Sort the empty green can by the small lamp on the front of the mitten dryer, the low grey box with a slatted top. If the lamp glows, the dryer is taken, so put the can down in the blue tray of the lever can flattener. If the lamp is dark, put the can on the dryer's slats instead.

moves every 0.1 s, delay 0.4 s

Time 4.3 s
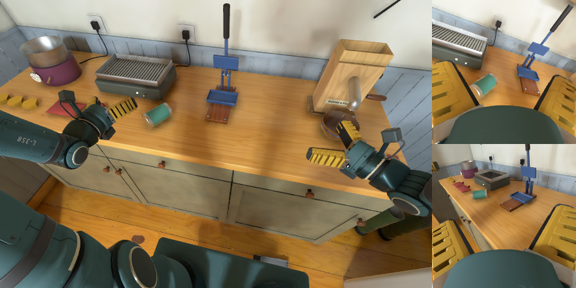C552 R564595325437507577577494563087e588520243 L426596360525507597595481477087e419519271

hold
L501503504
L502507509499501501500
L503513516497503504500
L503517521495505507500
L504519524493507510500
L504519523491508513500
L504518521490509514500
L504518521490509514500
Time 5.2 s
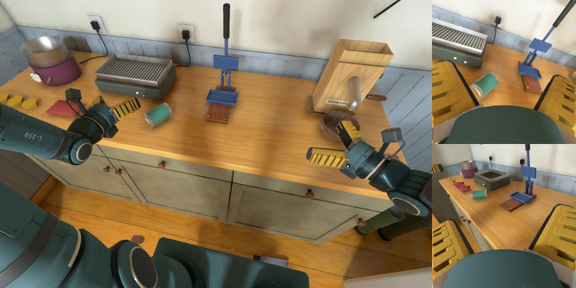C552 R564595325437507577577493563087e588520243 L427600366528512595595485474087e417522277

L504519521490509514500
L504519521490509514500
L503519520489509514500
L504519519489509514500
L503520519490509514500
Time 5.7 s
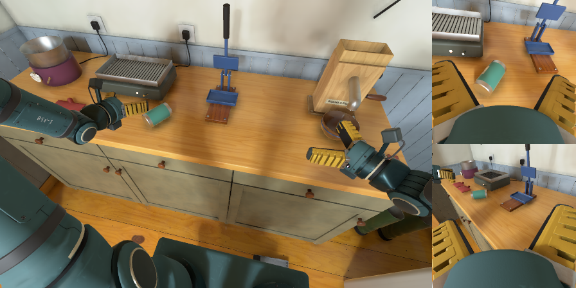C552 R564595325437507577577493563087e588520243 L429610378537535586592502460087e416525285

L504521519490510514500
L503522519490509514500
L503522518490509514500
L503524518491508512500
L504527519492507510500
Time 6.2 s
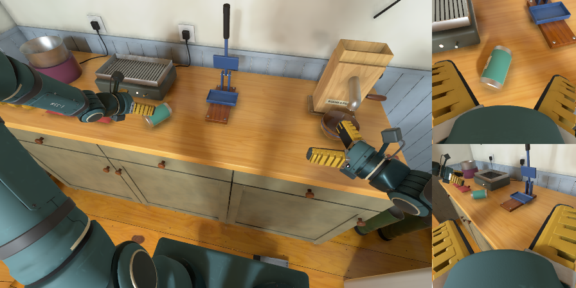C552 R564595325437507578577494563087e588520243 L431621388539559571581515443087e416531295

L503526517495505507500
L503522513
L501513507
L500505502
hold
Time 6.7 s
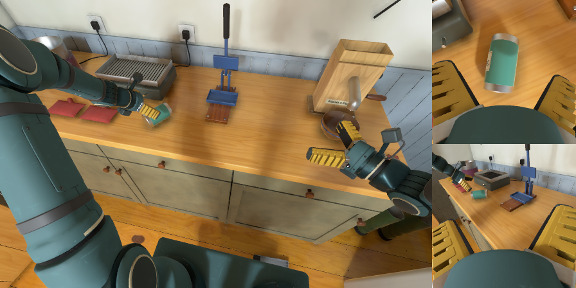C552 R564595325437507578577494563087e588520243 L433634397534575556569520430087e423538309

hold
L500501501
L501507503
L502514505
L503521507
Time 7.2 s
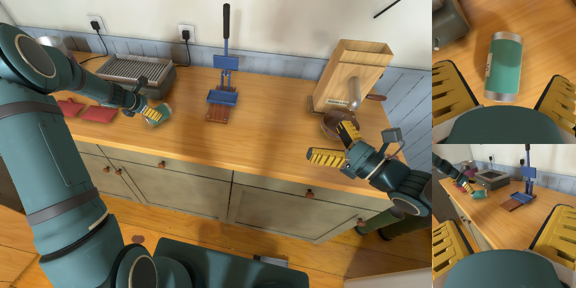C552 R564595325437507577577494563087e588520243 L433637399534576556568521430087e423541312

L504524509500499500500
L504522509
L502516507
L502508503
hold
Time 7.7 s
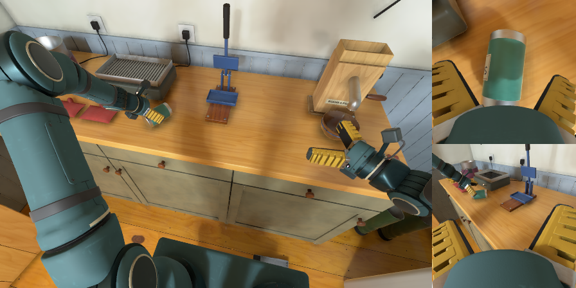C552 R564595325437507577577493563087e588520243 L434645402534576556569521430087e422547317

L500500500
L500500500500500500460
L500500500500500500460
L500500500500500500460
L500500500500500500460
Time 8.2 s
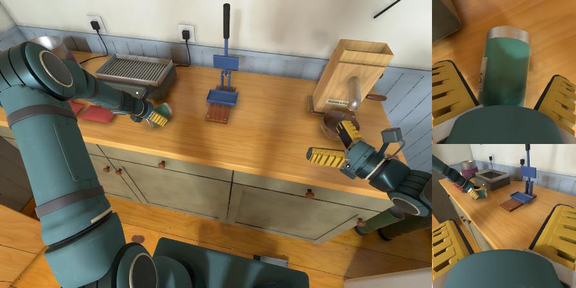C552 R564595325437507577577493563087e588520243 L435649404534576556569521431087e421550319

L500500500500500500460
L500500500500500500490
L500500500500500500490
L500495500500500500490
L500488500500500500490
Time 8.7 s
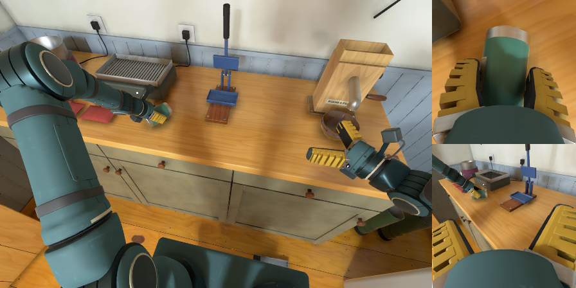C552 R564595325437507577577494563087e588520243 L435649404534576556569521431055e421550319

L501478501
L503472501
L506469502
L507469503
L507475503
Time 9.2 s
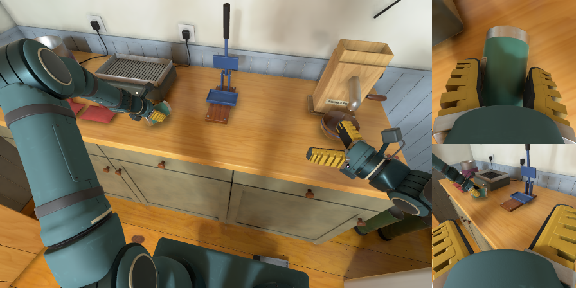C552 R564595325437507577577494563087e588520243 L435646404534576556569521431055e422549318

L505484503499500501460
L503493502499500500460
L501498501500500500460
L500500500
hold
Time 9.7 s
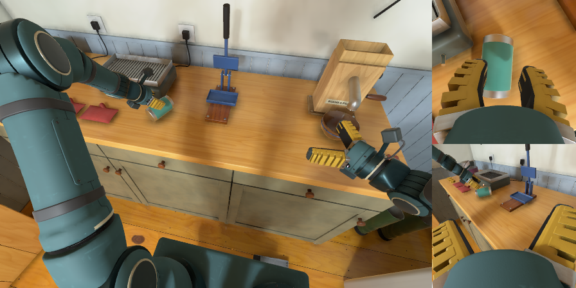C552 R564595325437507577577493563087e588520244 L438631405533576556569521430042e429540314

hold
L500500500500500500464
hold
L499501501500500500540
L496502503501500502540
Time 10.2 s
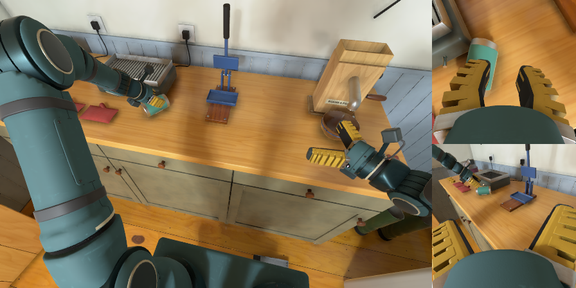C552 R564595325437507577577494563087e588520243 L438630406533576556569521430014e430539314

L493504505503501504540
L490505507505502507540
L488505508506502508540
L487505508506502509540
L488505508506502509540
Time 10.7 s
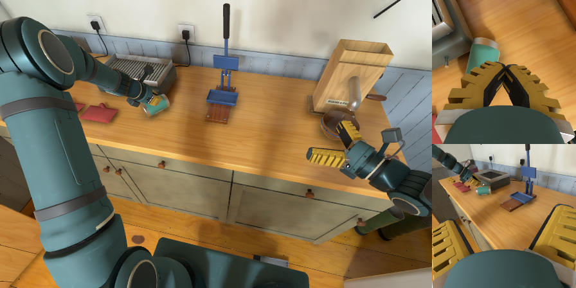C552 R564595325437507577577494563087e588520243 L437631406532576556568523431000e430540314

L490505507505502507535
L492504506503501504500
hold
L499500501501500501500
hold
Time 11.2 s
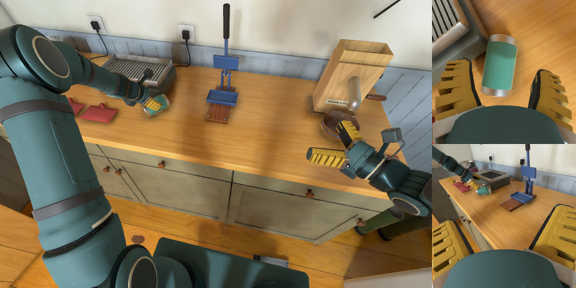C552 R564595325437507577577494563087e588520243 L431634411523574563560540431087e425543315

hold
L500505503
L500512506
L500521510
L499526513
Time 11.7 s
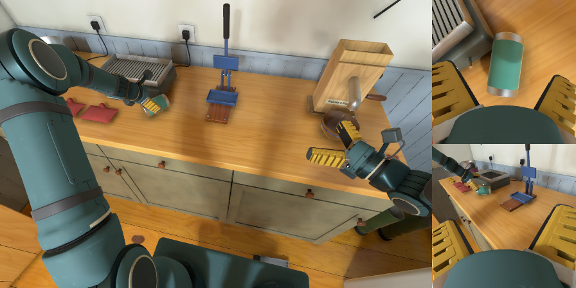C552 R564595325437507577577493563087e588520244 L430634412522573565559542432087e424544316

L499527513
L500524511
L500519508
L500513506
L500506504
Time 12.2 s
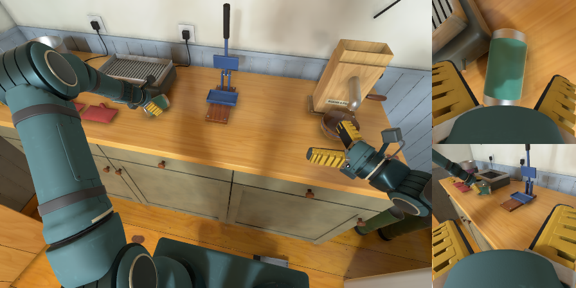C552 R564595325437507577577494563087e588520243 L430643416522573564560542432087e423551320

L500502501
hold
L500500500500500500469
L500500500
L500500500
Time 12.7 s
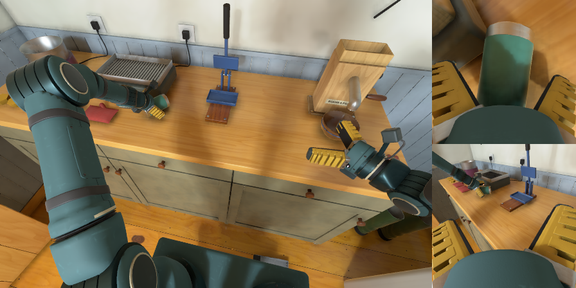C552 R564595325437507577577494563087e588520243 L430651419522573565560542432087e422559325

hold
hold
hold
L500499500
L500494500500500500497
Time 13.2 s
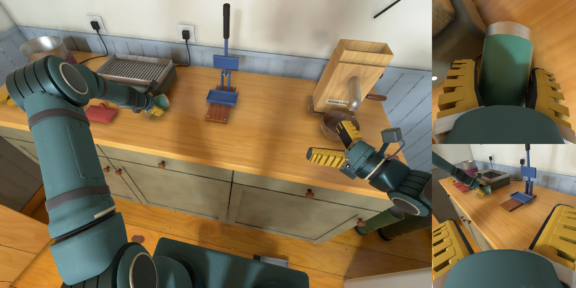C552 R564595325437507577577494563087e588520243 L430651419522573565560542432059e422559325

L500487500
L502478500
L504472500
L506468502
L507470502
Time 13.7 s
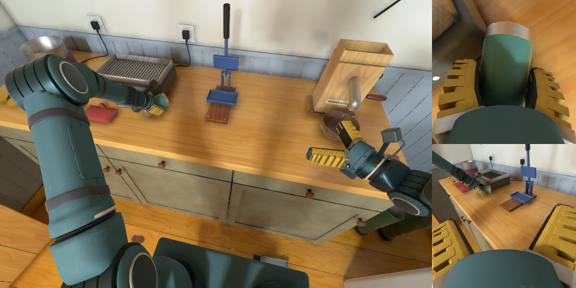C552 R564595325437507577577494563087e588520243 L430648419522573565560542432059e423557324

L507477502
L506484501
L503492501
L501497500
hold
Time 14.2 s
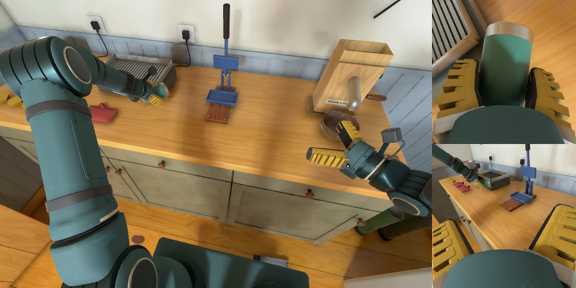C552 R564595325437507577577494563087e588520243 L432634420522573565560542432058e430548321

hold
L508500500
L517499500500501500500
L529498499500505500500
L537498498500509500500
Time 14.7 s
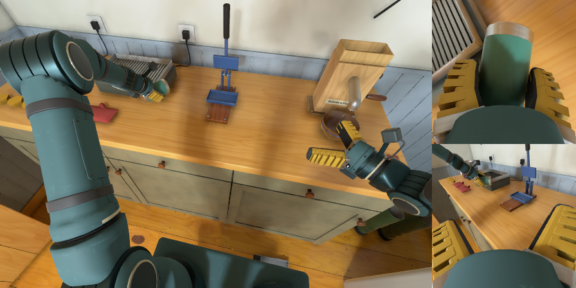C552 R564595325437507577577494563087e588520243 L433632420522573565560542432058e432546321

L544497498500514500500
L545497498500518501500
L544497499500520500500
L543498499500520500500
L542498501500519500500
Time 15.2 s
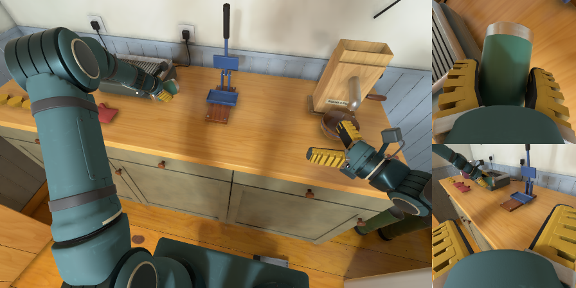C552 R564595325437507577577493563087e588520244 L449631419529573562551542425058e436545321

L544498502501520500500
L544499503501520500500
L543499505500520500500
L542500508500520500500
L541501511500519500500
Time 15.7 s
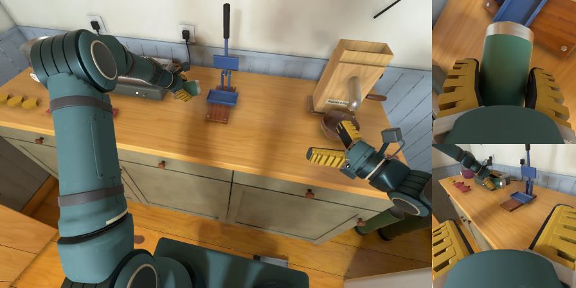C552 R564595325437507577577494563087e588520243 L471630419548573548521543412058e442548325

L542504517500518499500
L542507522500516499500
L536517523501511500500
L527525521501506500500
L514527514
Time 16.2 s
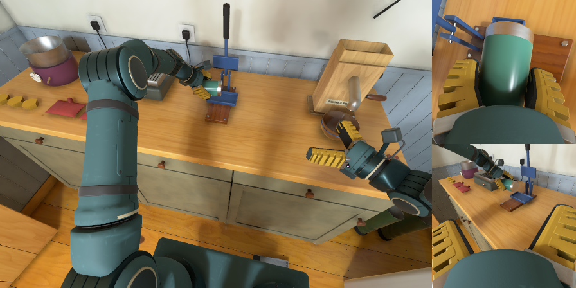C552 R564595325437507578577493563087e588520244 L493630424562573528490543410058e453561333

L504524508
L500517503
L500514501
L500507501
hold
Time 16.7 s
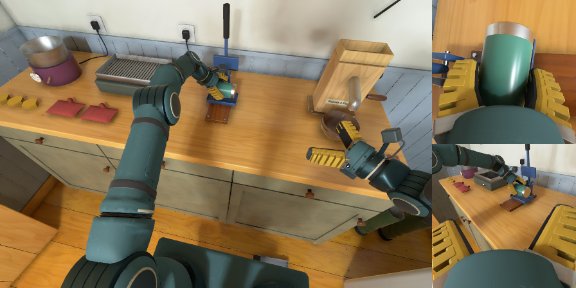C552 R564595325437507578577494563087e588520243 L505641433565573521480543412058e463586340

hold
L499502500500500500513
hold
hold
hold
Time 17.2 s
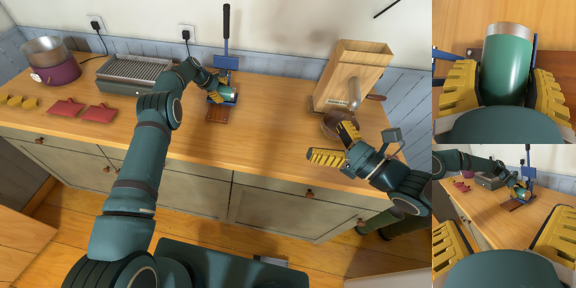C552 R564595325437507577577493563087e588520244 L505644433565573522480544412058e463589341

hold
hold
L499496499
L497492497
L493484494
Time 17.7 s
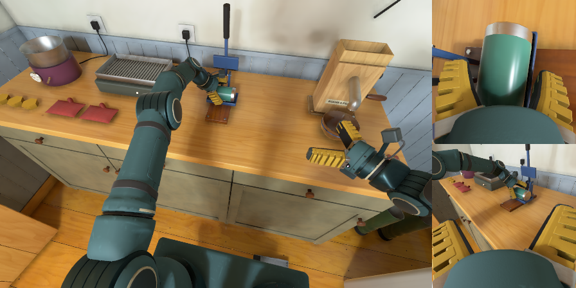C552 R564595325437507577577494563087e588520243 L505645433565573522480544412072e462589341

L488477490
L485471484500500500515
L483467476
L483467469
L483470464
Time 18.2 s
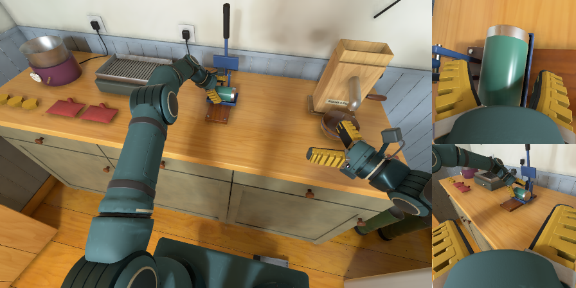C552 R564595325437507577577494563087e588520243 L502639431565573522480544412072e459579340

L486476464
L488479468
L490483473
L493488481
L496494490
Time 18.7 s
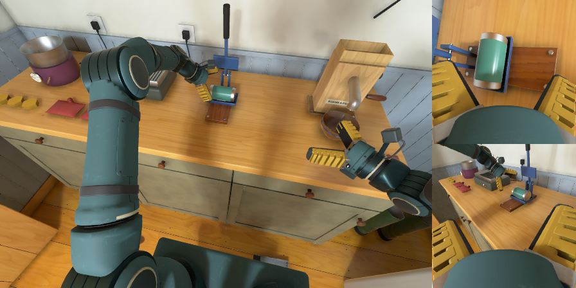C552 R564595325437507577577493563087e588520244 L494625417565573523481544412087e451557331

L499498497
L500500499
hold
hold
hold
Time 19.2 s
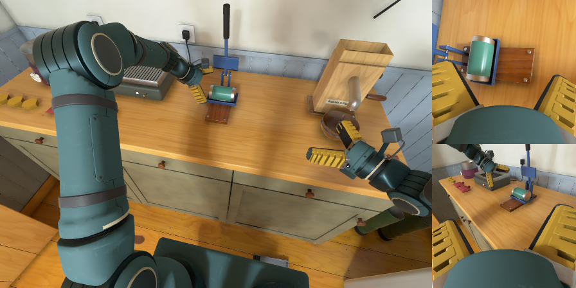C552 R564595325437507577577494563087e588520243 L491618406565573522481544412087e445544322

hold
hold
hold
hold
hold
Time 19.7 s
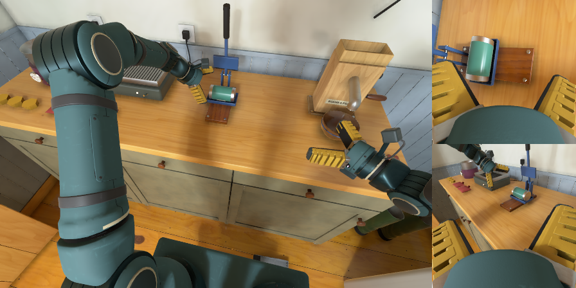C552 R564595325437507577577494563087e588520243 L491618406565573522480544412087e445544322

hold
hold
hold
hold
hold
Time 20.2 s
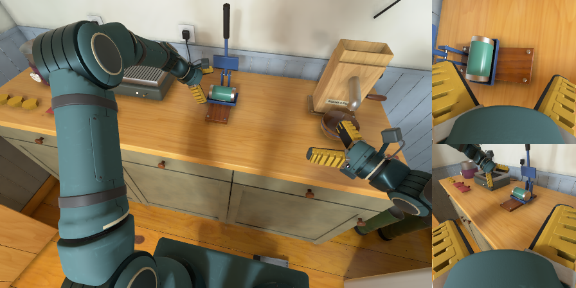C552 R564595325437507577577494563087e588520243 L491618406565573522480544412087e445544322

hold
hold
hold
hold
hold
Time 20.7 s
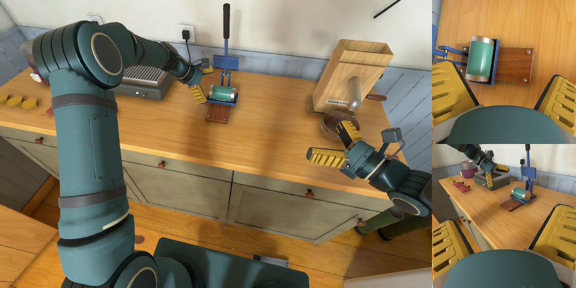C552 R564595325437507577577494563087e588520243 L491618406565573522480544412087e445544322

done
